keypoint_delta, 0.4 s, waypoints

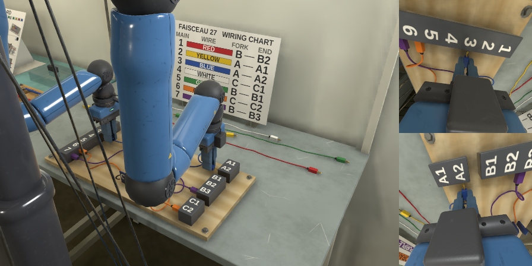R 25 638 855, 0 100 1, -54 1 -84, 11. L -292 638 1002, 0 100 0, 54 0 84, 11. Base. Camera 1534, 0 53 85, 100 0 0

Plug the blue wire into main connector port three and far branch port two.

R503500499493501490505501508 L498501501494499491505499509 B500500500
